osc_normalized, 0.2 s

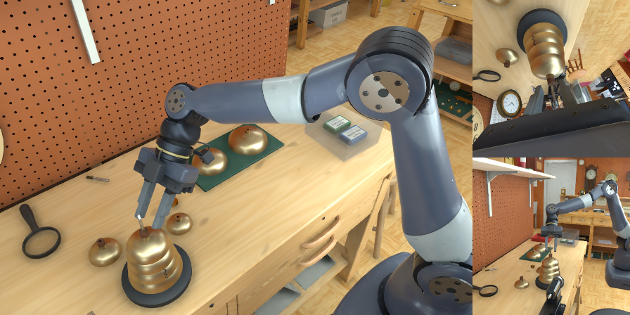R 468 354 182, -17 62 -77, -96 -28 -2, 34. Base. Camera 29 487 715, 58 -46 -67, -63 -77 -2

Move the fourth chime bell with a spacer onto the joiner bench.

[-0.018, 0.063, -0.076, 0.000, 0.000, 0.000, 0.38, 0.000, 0.000, 0.000]
